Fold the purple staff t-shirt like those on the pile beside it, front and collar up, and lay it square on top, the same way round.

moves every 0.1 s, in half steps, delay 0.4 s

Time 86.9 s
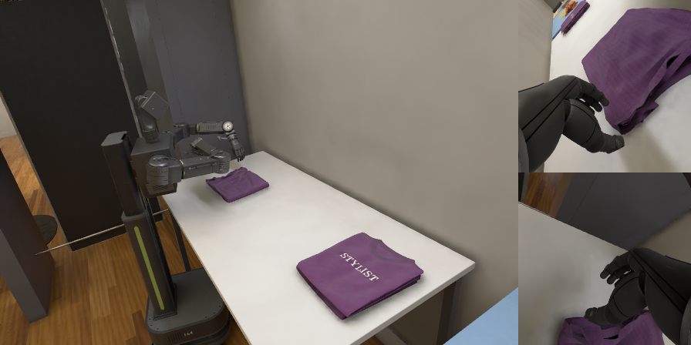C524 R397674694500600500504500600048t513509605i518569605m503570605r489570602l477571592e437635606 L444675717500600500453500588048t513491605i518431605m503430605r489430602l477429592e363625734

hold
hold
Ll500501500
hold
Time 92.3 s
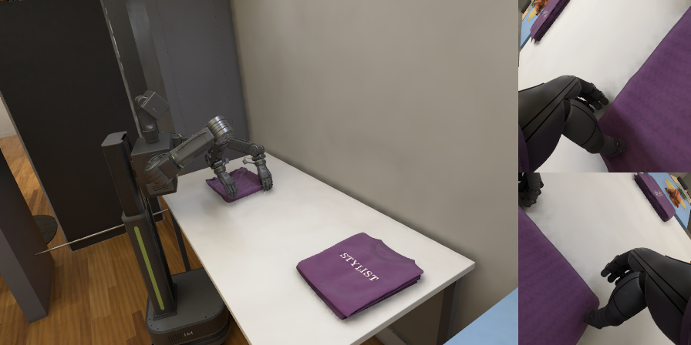C524 R441685619492599509568512428055t513506604i518573605m503573606r489573602l477573592e447590580 L483694645496599511467488593054t512495604i518428605m504427605r489427602l477425592e417636702

hold
hold
hold
Lm501500500
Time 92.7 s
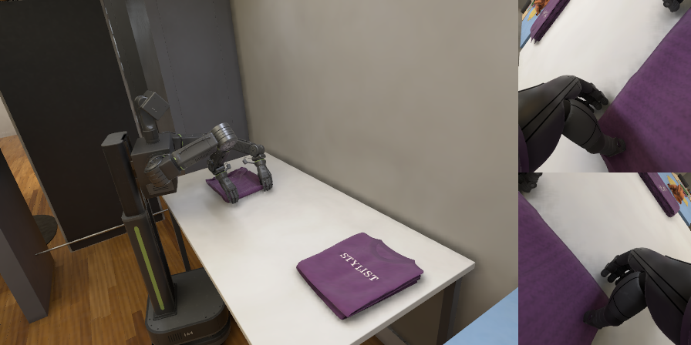C524 R441693619492599509568512428055t513506604i518573605m503573606r489573602l477573592e450597581 L483694645496599511467488593054t512495604i517428605m504427605r489427602l477425592e417636702

hold
Rt500503500i500499500m500499500r500495500l500497499 Lt500497500i500501500m500501500r500505500l500505500
R497500500t500510500i499495500m500497500r500494500l500496499 L498502501503500500500t501490500i500504500m500503500r500506500l500506500
R496502501t500501500i500499500m500499500r500496500l500498499 L497502503t501484499i500508500m500504500
R494502502501500502500t501507500i500496500m500498500r500496500l499498500 L497502505504500502500t501478497i500512499m500506499r500503500l500502500
R495502504t500502500i500498500m500498500r500499500l499500500 L497502505t501484497i500510499m500506499r500504500l500504500
R495500504503500503500t500504500r500497500l500497500 L497502505t500507500i500498500m500501500r501500500l500499500
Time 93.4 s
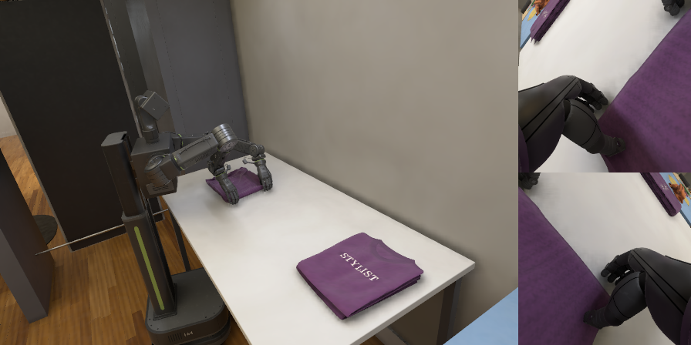C524 R441694619492599509568512428054t512506604i518573605m503573606r489572602l477572592e450598581 L483694645496599511467488594054t512494604i517428605m503428605r489428602l477427592e417636702

R495502504t501509499i500495499m500496499r500497500l500497500 L495502504503500500500t499511502i501497501m500501501r500501500l499500500
R494502502t501517497i500491499m500494499r500496500l500497500 L497502505t499513502i501496501
R493502504501500502500i500492499r500496500l500497500 L495502507504500502500t500502501i501500500m500499500r500503500l500504500
Rt501519496i500490499m500493499r500496500l500496500 L495504507t501491499i500504500m500501500r500505500l501505500
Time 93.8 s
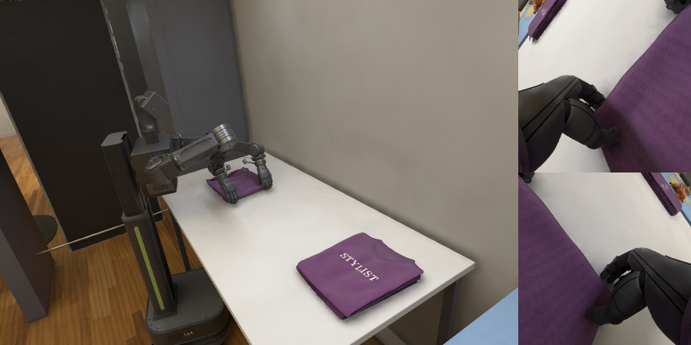C524 R441694619491599510568513428046t513511604i518568605m503570605r489567602l477568592e450598581 L482694646496599513467486593029t513477603i517438605m503434604r489434602l477433592e417636702

R495502504503500500500t501515496i500491499m500493499r500495500l500495500 L495504507t501484497i500508499m500503499
R495502504503500500500t501512497i500492499m500494500r500495500l500495500 L495504507503500500500t502479495i499511498m500505499r500503500l500503500
R495502504504500502500t501509498i499492499m500495500r500495500l500494500 L495504504503500500500t502481495i499511498m500506499r500503500l500503500
R494502502t500503500i499495499r500495500l500495500 L495502504504500502500t501485496m500505499r500504500l500504500
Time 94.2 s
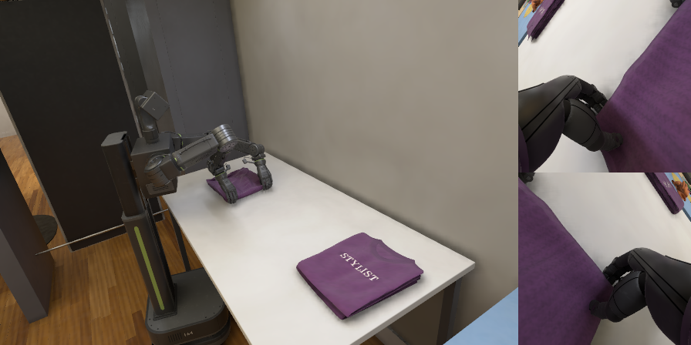C524 R440694620490599511568515428028t513522603i518561604m503565605r489563602l477565592e450599581 L482694647496599514467485593040t512487605i518434605m503434605r489435602l476433592e417635702

R494502502503500503500t500505499i500494499m500496500r500495500l500496500 L495502504t501489497i500507499m500505500r500505500l500504500
R494502502t500501500i500495499r500496500l500497500 L495502504i500507499m500504500r500504500l500504500
R494502505t501506498i500493498m500496499l500497500 L495504504503500500500t501491497i500508498m500504500r500504500l500504500
R494502505501500502500t500505498r500497500 L495504507t501490497i500508498m500504500r500504500
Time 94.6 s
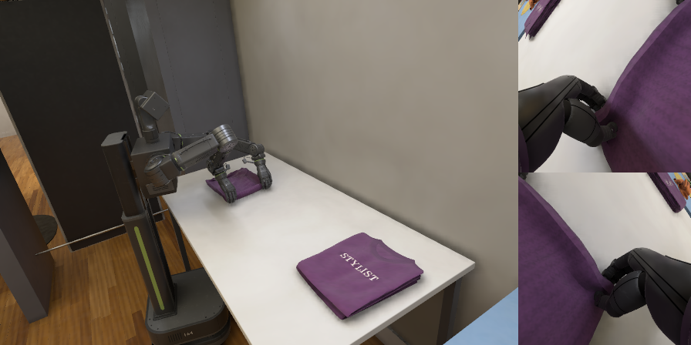C524 R439694621490599512568516428011t514533601i518555604m503558604r489557602l477559592e450599582 L482694648495599515467484593017t514470602i517444604m503439604r489440602l477438592e417635703

Rt500503499i500495499 L495504507503500500500i500508498m500503499l500503500
R496502501501500502500t500501500i500497500m500499500 Lt501494498i500507498r500503500
Rt499500501i500498500 L497504503501500502500t500498500i500505499m500501500r500503500l500502500
Rt499499501l501499500 Lt500501501i500504500
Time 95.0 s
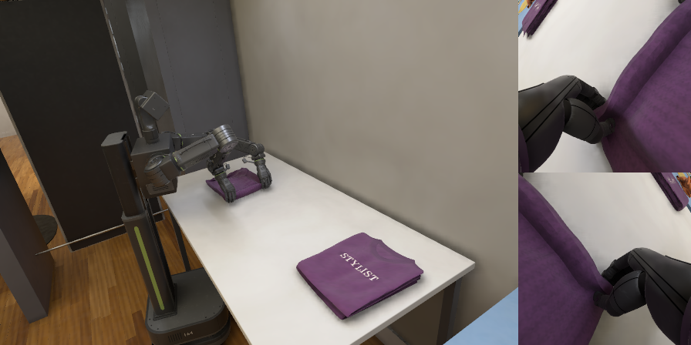C524 R439694622488598513568518429010t514532602i518554604m503555605r489553603l476554592e451599581 L482694649495598517467482593008t514466601i517446604m503444604r489444602l477443592e417635703

Rt499498501i500498500m500499500r500498499 Lt499503502i500503500m500500501
Rt499497501i500499500l500499500 Lt499503501r500502499l500501500
Rt499497501 Lt499503501i500502499r500502499l500502500
R498504501t499497501l500499500 Lt499503501i500502500r500502500
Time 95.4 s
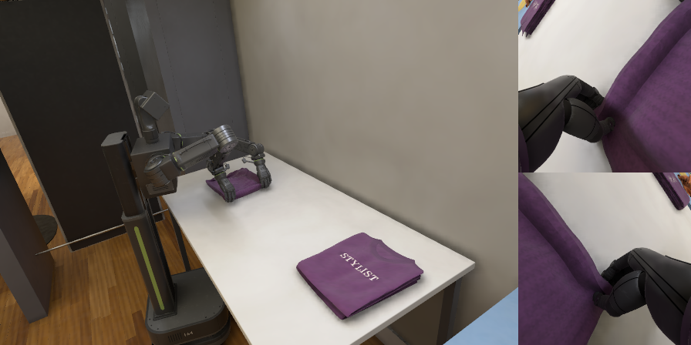C524 R438694622488598514568518429011t514531602i518554605m503555604r489551603l476553592e451599581 L481694649495598518467481593007t514465601i518446605m503445604r489447603l477446592e417635703

Rt499497501m500500501 Lt499503501i500501500
hold
Lt499503501
hold
Lt499503501
Rt499499501r500499500 Lt499502501
Rt500506499i500495499m500497499 Lt500495499i500505499m500502500
R497502503t501514495i499490497m500495498 L497504505t501486495i499510497m500505498
R495502504t502521491i499487496m501493497r500498500l500499500 Lt502480491i499513495m500506497
Ri499487496e504516499 L497504505i499512496m500505498r500502499l500501500
R497504503m500494498l500499500 Lt502482492
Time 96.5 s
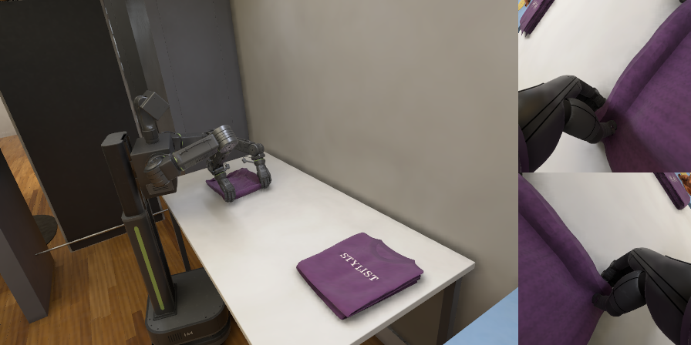C524 R438694622488598514567519429012t513530603i518554605m503555606r489550602l477551592e451599581 L481694649494598518467481592012t513469603i518446605m503445605r489449603l477449592e417634703

Rm500494498r501498500l500499500
Rt502518492i500487495l500498500 Li500512496
Ri500486495m500493498r500497500 Lt502482492i500513496m501505499r501503500l500501500
hold
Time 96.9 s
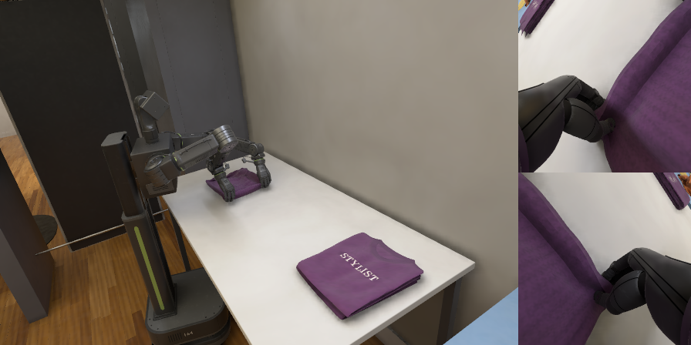C524 R438694623488598514568519429006t513534602i517552605m504552604r489549602l477550592e451600581 L481694650494598518467481592005t513466602i517448605m503448604r489449602l477449592e416634703

Rt502519491r500497499l500499500
R498502501 L497502503t502481491i500514495m500506498r500503499l500501500
R498498501i499486495 L497500503
R497492503497500497500 L497492505497500500500i499514495r500503499
R494486502 L497486505496500498500
R493478504495500494500m501494498 L495476507493500498500
R493470504495500494500 L495470507492500497500
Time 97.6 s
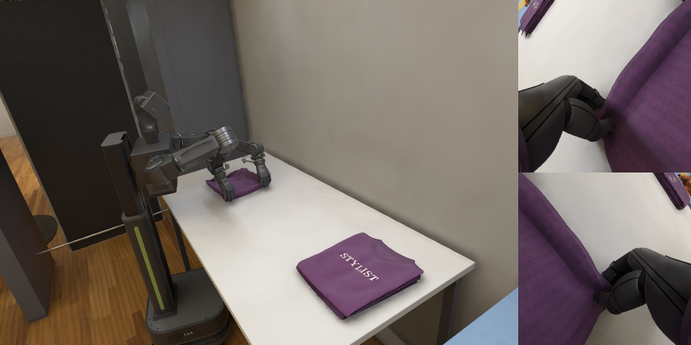C524 R438694623488598514568519429005t514533603i518551605m503551605r489547603l477548592e451601581 L481694650494598518467481593005t514466603i518448605m504448605r490450603l477451592e416635703

R493464504493500492500e483470517 L495462507492500497500
R493460504492500494500t501520491i498486495r500498500l500499500e476460524 L495460507490500495500r500503499
R493458504491500492500e470456529 L495458507489500496500
R492458507491500492500m500494497e468452528 L495458507489500496500
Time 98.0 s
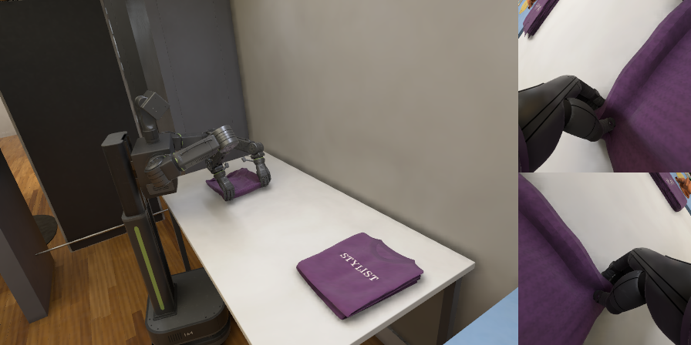C524 R437691623490599512568516428004t514534603i518551605m503550605r489547602l477547592e450599583 L481692651495599515467484593004t514466603i517449605m503449605r489451603l477451592e415634705

R492458507492500491500i500485494m500493497e464452526 L497456508489500496500
R493458504492500491500e463452525 L497456505489500496500
R493460504492500491500e465454520 L497458505489500496500
R493462504492500494500e465460520 L497462505490500495500
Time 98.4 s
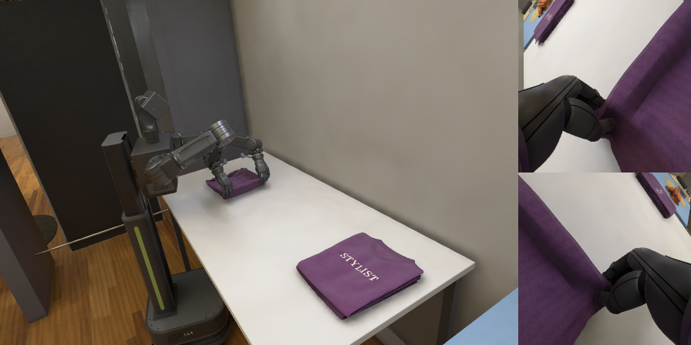C524 R437686624493599508568511428004t514534603i517551605m503550605r489546603l477547592e447594585 L480686652497599511467489594004t513466603i517449605m503449605r489451603l477451592e413633708

R494470502493500495500r501498499e472468517 L497470505492500497500
R496478501e478476511 L498478504
R496486498497500497500e487488506 L499486498t502481491
Rl500499500e494496502
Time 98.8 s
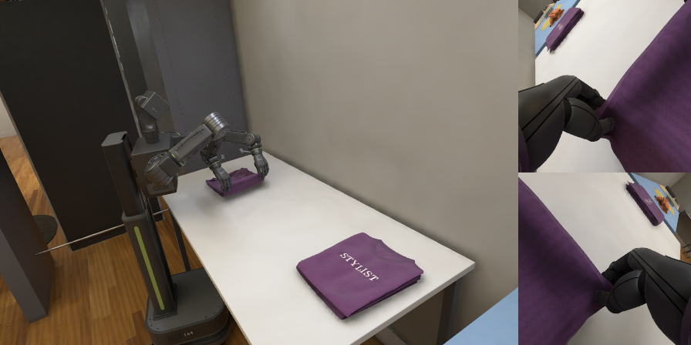C524 R436679625498600503569504428004t514534603i518551606m503550605r489546603l477546592e441586589 L480679653499600504467496594004t513466603i517449605m503449605r489451603l477451592e411631711

Ll500501500
L499498498
hold
hold
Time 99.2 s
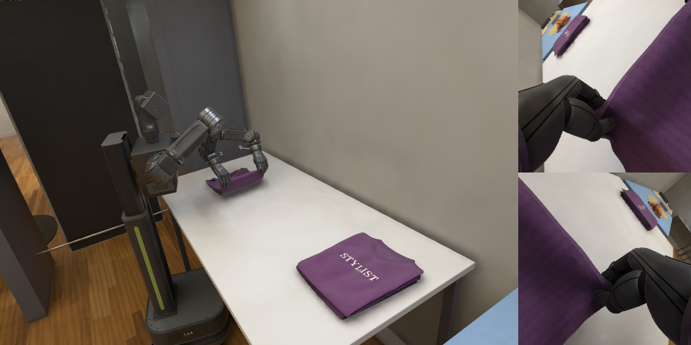C524 R436675626500600500569500428004t514534603i518551606m503550605r490546602l477546592e437581592 L480675654500600500467500594004t514465602i517448605m503449605r489451603l477451592e410630712

R499498498 L499496498
R499492498e501494502 L499492498e502490499
R499482498e501484502 L499482498e502480499
R497470497e501472502 L499470498e502468499
R497460497e501462502 L497458497e502460499
R497448497e502452499 L499446496e502450499
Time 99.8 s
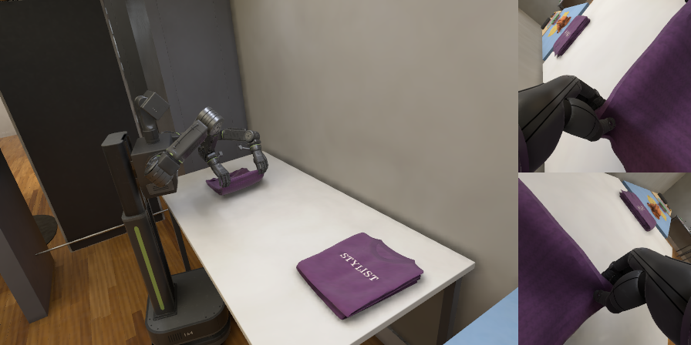C524 R436675626501600500569499428004t514534603i518551606m503550605r490546602l477545592e437581592 L480675654500600500467500594004t514465602i517448605m503449605r489451603l477452592e410631712

R497438497e500444497 L500436497e502444499
R497432497e500438494 L500430497e502440499
R497432497e500438494 L499432498e502440499
R497438497e500442497 L499438498e502444499
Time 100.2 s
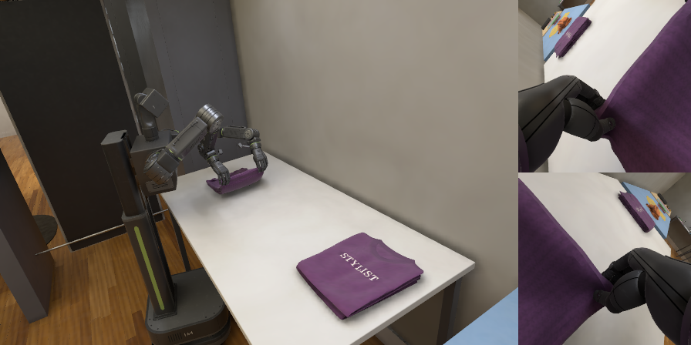C524 R436671626501600500569499428004t514534603i518551606m503550605r490546602l477545592e437577592 L480671654500600500467500594004t514465603i517448605m503449605r489451603l477452592e409626712

R497446497e502448499 L499446498e502448499
R499446498e502450499 L499446498e502450499
R500448497e502450499 L497448497e502450499
R499448496e502450499 L497446497e502450499
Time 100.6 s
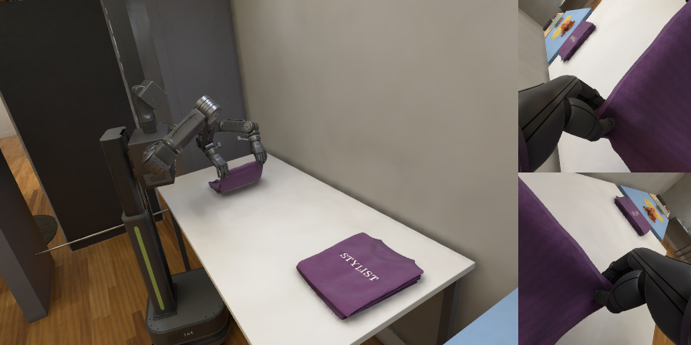C524 R435661626501600500569500428004t514534603i518551606m503550605r490546602l477545592e436567591 L480661654500600500467500594004t514465603i517448605m503449605r489451603l477452592e410617712

R497450497e503450500 L497448497e502450499
R497450497e501450502 L499448498e502450499
R497448497e501450502 L499448498e502450499
R497444497e502448499 L499444498e502448499
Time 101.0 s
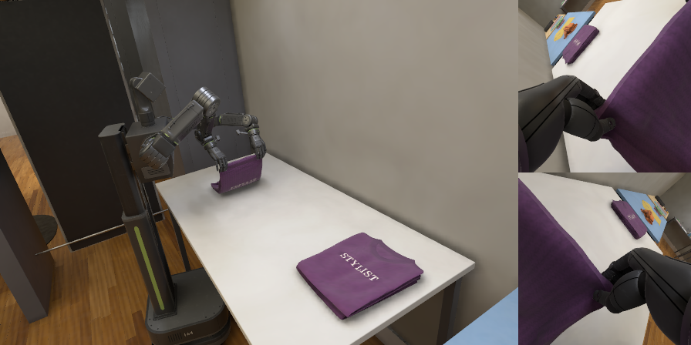C524 R436652626501600500569500428004t514534603i518551606m503550605r490546602l477545592e436558591 L480652654500600500467500594004t514465603i517448605m503449605r489451603l477452592e410608712

R497444497e502448499 L499444498e502448499
R497446497e502448499 L499444496e503448497
R497448497e501450502 L499448496e503450497
R497446497e503448500 L500446497e503448497
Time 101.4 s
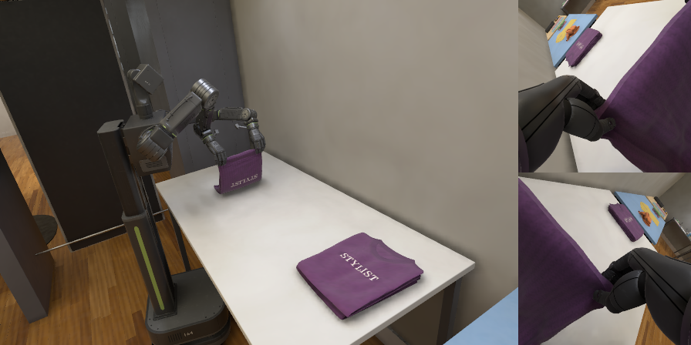C524 R436642626501600500569499428004t514534603i518551606m503550605r490546602l477545592e436548591 L480643654500600500467500594004t514465603i517448605m503449605r489451603l477452592e410597712

R497444497e503446500 L499444498e502446499
R497444497e503446500 L499442498e502444499
R497442497e502444499 L497440497e502444499
R497444497e502446499 L497442497e502444499
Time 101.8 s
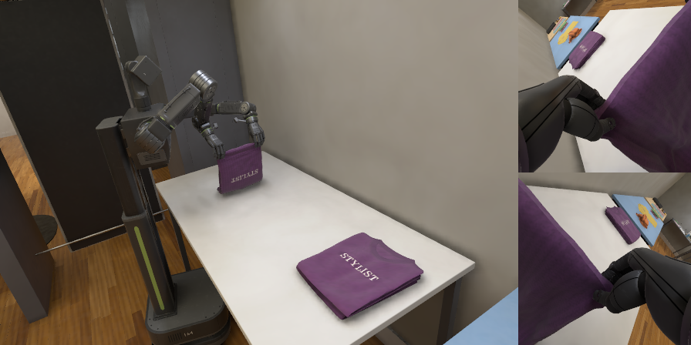C524 R436635626501600500569499428004t514534603i518551606m503550605r490546602l477545592e436541591 L480635654500600500467500594004t514465603i517448605m503449605r489451603l477452592e410591712

R497444497e502446499 L497444497e502446499
R497446497e503448500 L499446498e502448499
R497444497e503446500 L499444498e502446499
R497444497e501446502 L499442498e503444497
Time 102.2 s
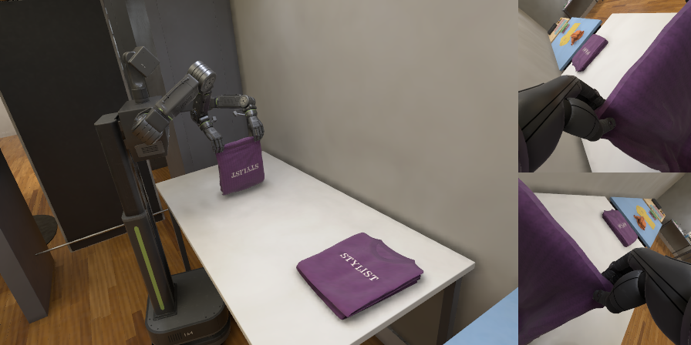C524 R436626626501600500569499428004t514534603i518551606m503550605r490546602l477545592e436532591 L480626654500600500467500594004t514465603i517448605m503449605r489451603l477452592e410582712

R499446496e501446502 L497446497e503446497
R499454496e502452506 L497454497e503450497
R497466497e503464503 L497466497e502462496
R497478497e503478503 L500476497e503476497
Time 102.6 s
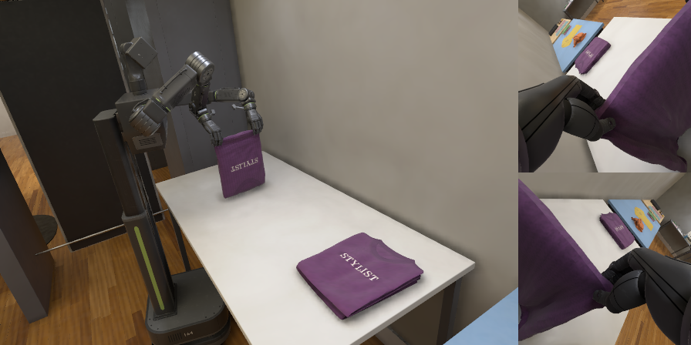C524 R435617626501600500569500428004t514534603i518551606m503550605r490546602l477545592e436523591 L480617654500600500467500594004t514465603i517448605m503449605r489451603l477452592e409573712

Le505488496
L500492497
hold
hold
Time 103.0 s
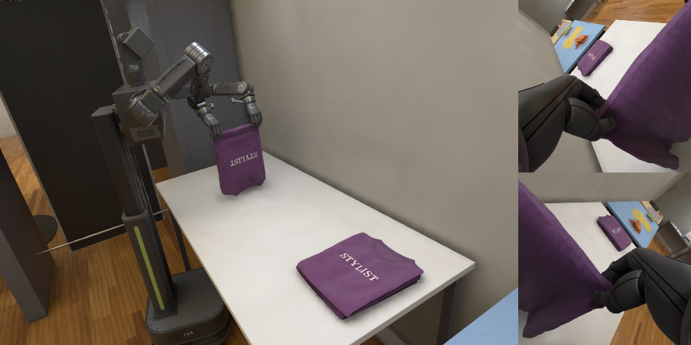C524 R436609626501600500569499427004t514534603i518551606m503550605r490546602l477545592e437515592 L480610654500600500467500594004t514465603i517448605m503449605r489451603l477452592e409565712

hold
hold
hold
hold
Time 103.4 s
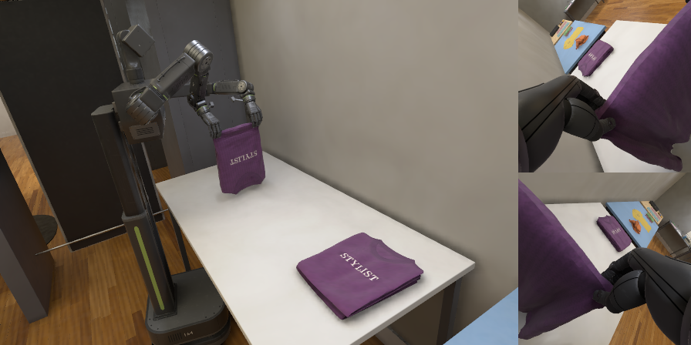C524 R436608626501600500569499428004t514534603i518551606m503550605r490546602l477545592e437514592 L480608654500600500467500594004t514465603i517448605m503449605r489451603l477452592e410563712

hold
hold
hold
hold
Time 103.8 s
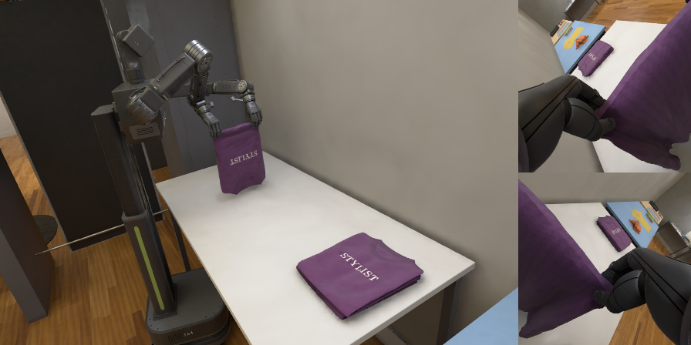C524 R436608626501600500569499428004t514534603i518551606m503550605r490546602l477545592e437514592 L480608654500600500467500594004t514465603i517448605m503449605r489451603l477452592e410563712

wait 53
R499498496 L497498497499498498500
R500496494500498500500 L499496498497496500500
R505494490498496501500 L500494497497496500500
R508492488497494500500 L502492499497494500500
R512490484497492497500 L503490497496492498500
R516488478496490495500 L505486496495488497500
R519484476496486495500 L506484498495486497500
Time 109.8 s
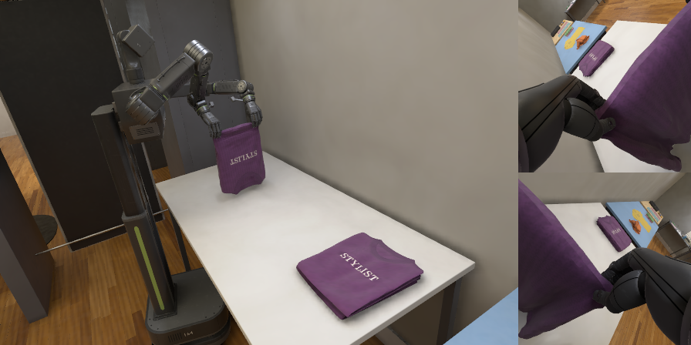C524 R436608626501600500569499428004t514534603i518551606m503550605r490546602l477545592e437514592 L480608654501600500466501594004t513465603i517448605m503449605r489451603l477452592e409563713

R523482472495484494500 L507482496495484497500
R529482469495482494500 L507482496492482497500
R532482467493480492500 L509480495492480497500
R535480464493478492500 L509480495490478495500
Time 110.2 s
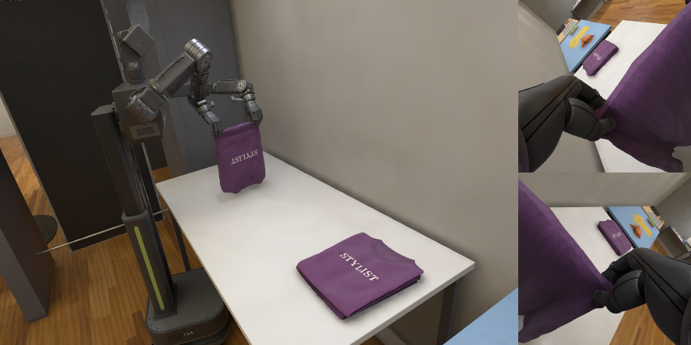C524 R438607624502600498572498431004t514534603i518551606m503550605r490546602l477545592e437512590 L481607654501600497462503593004t513465603i517448605m503449605r489451603l477452592e409563713

R538480461495478491500e508484458 L512480495492476494500
R542482460495476491500e507482457 L512482492492474494500
R545484458494474490500e497474463 L512482492492474494500
R550486456494472490500e482466471 L512484489492474494500
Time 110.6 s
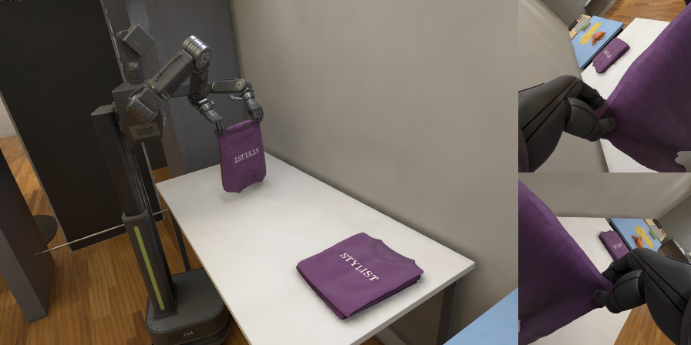C524 R443604619505600496578494438004t515534603i518551606m503550605r490546602l477545592e437509585 L482604654503600493454507588004t513465602i517448605m503449605r489451603l477452592e407563714

R552486457496472490500e482466468 L513486491492472494500
R555486457496472490500 L512486489493472492500
R558486457496472490500 L514486488493472492500
R561486457496472490500 L514486485493472492500
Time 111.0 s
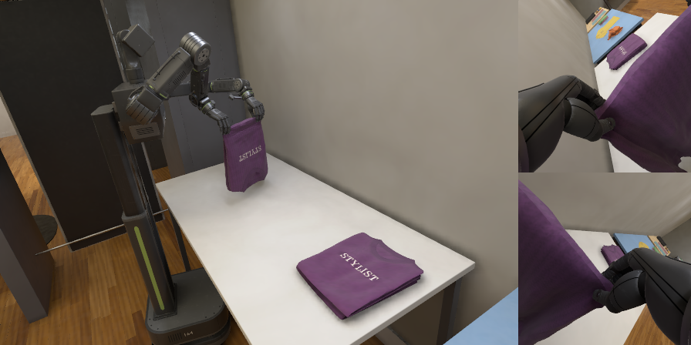C524 R450601613510599494586488450003t515535603i518551606m503550605r490545602l477545592e438506579 L485601653507599489442513580004t513465602i517448605m503449605r489451603l477452592e406562716

R562488459496472490500r500499500e514500431 L515488484493470492500
R562488459498472491500e522510419 L515488484493470492500
R562490459498472491500e522514416 L514488482493472492500
R562492459499472490500e517512419 L515490481496472493500
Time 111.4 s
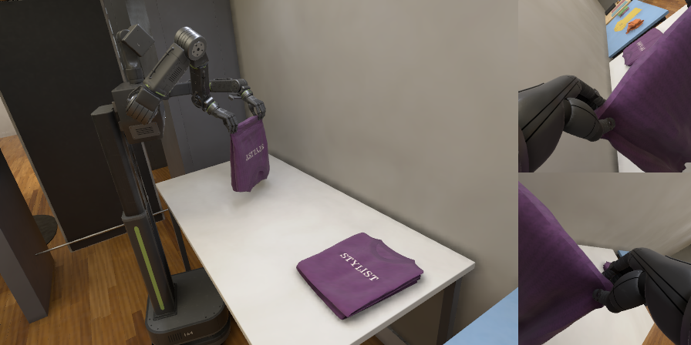C524 R460599606517598494592482466003t516535603i518551606m503550605r490545602l477545592e436501570 L487599651514598487430519568004t513465602i517448605m503449605r489451603l477452592e405560716

R563492460499472490500e517520413 L514492480496472493500
R562494461501472492500e521536396 L514492480496472493500
R562494461501472492500e523550384 L513494478496472493500
R563496460501472492500e518558381 L513494475498472494500
